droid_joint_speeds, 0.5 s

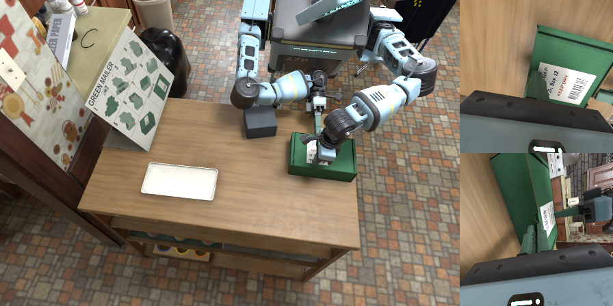R joints 114 3 -104 125 11 -112 20, 451 53 925, 93 13 -34, 34 0 94, 6. L joints 139 14 -109 74 111 -74 -34, 600 42 945, 8 -11 -99, -100 0 -8, 0. Torso joints 358. Base. Camera 1160 -161 1879, -51 -10 -86, -16 99 -2

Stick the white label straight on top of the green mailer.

[0.00, 0.00, -0.01, 0.00, -0.01, 0.00, 0.00, 0.93, 0.08, 0.12, -0.01, 0.39, -0.05, 0.07, 0.25, 1.00, 0.000, 0.000, 0.000, 0.000]
